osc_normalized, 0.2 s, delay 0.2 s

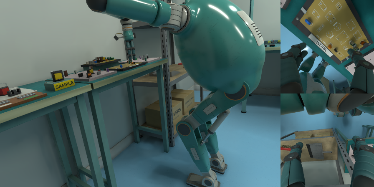R 220 -283 1036, 1 -1 -100, 0 100 -1, 126, tips 0 -75 146, 12 74 147, -12 74 147. L 377 221 863, 0 0 -100, 73 -69 1, 109, tips 0 64 146, 12 -62 147, -12 -62 147. Base. Camera -321 1001 949, 62 -73 -29, -78 -61 -12

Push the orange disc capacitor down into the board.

[0.000, 0.000, 0.000, 0.000, 0.000, 0.000, -1.00, 0.000, 0.000, 0.000, 0.000, 0.000, 0.000, 0.000, 0.000, 0.000, 0.008, -0.012, 0.001, -0.001, -0.001, -0.387, -0.32, 0.000, -0.023, 0.002, 0.000, 0.039, 0.000, 0.000, 0.038, 0.001, 0.000, 0.000, 0.000]
